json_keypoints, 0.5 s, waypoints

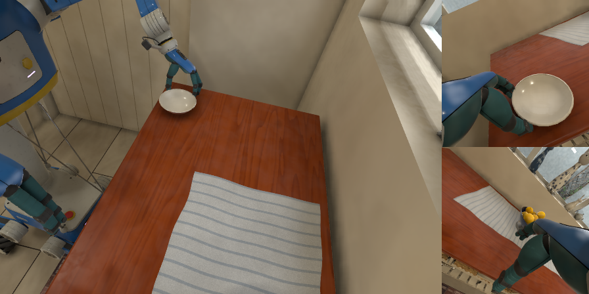R 480 -320 216, 0 0 -100, 100 0 0, 96, tips 15 -12 123, 21 106 124, 4 106 125. L 481 261 25, 6 -34 -94, -98 -20 1, 68, tips 15 -5 125, 21 -88 126, 4 -88 125. Base. Camera 764 -429 591, -11 67 -74, 94 30 13
{"right": {"points": [479.4, -319.4, 336.3, 421.5, -319.5, 216.3, 537.5, -319.6, 216.4], "thumb": [15.0, -12.0, 123.1], "index": [21.2, 105.6, 124.3], "middle": [4.0, 106.3, 125.3]}, "left": {"points": [473.4, 302.2, 137.2, 437.9, 252.8, 24.9, 523.9, 270.0, 24.4], "thumb": [15.2, -5.3, 124.9], "index": [21.0, -88.1, 125.6], "middle": [4.2, -87.9, 125.3]}, "base": [0.0, 0.0, 0.000]}

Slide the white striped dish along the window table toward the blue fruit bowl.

{"right": {"points": [479.0, -319.6, 336.5, 421.1, -319.8, 216.4, 537.1, -319.8, 216.6]}, "left": {"points": [489.9, 216.8, 137.1, 462.1, 169.0, 24.7, 532.7, 183.1, 24.3], "thumb": [15.6, -15.7, 124.8], "index": [21.0, -81.1, 125.6], "middle": [4.2, -84.4, 125.3]}, "base": [0.2, -0.2, 0.000]}
